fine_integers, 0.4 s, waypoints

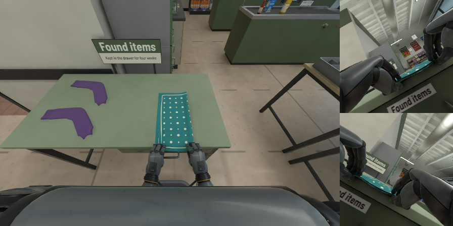R 323 -97 865, 79 20 -58, 59 1 81, 5, tips 17 32 123, 24 52 125, 6 55 124, -13 52 121. L 319 35 861, 79 -21 -57, -58 2 -81, 3, tips 17 -33 124, 24 -54 125, 6 -52 125, -13 -54 121. Base. Head 0 54. Camera 123 0 1454, 58 0 -81, 0 -100 0
32281,-9732,86527,16039,17984,10349,515,1728,3172,12348,2393,5215,12460,560,5458,12418,-1300,5194,12130,31897,3545,86081,-15910,18003,-10406,337,1668,-3323,12393,2413,-5436,12492,560,-5184,12508,-1319,-5396,12117,0,0,0,11,9479

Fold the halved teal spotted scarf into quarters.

33218,-9691,87571,16034,17989,10348,0,1726,3905,12363,2393,4716,12360,560,4700,12461,-1276,4726,12120,32807,3565,87239,-15915,18025,-10378,0,1641,-4088,12379,2397,-4755,12456,560,-4766,12426,-1319,-4796,12118,0,-1,5,27,9482
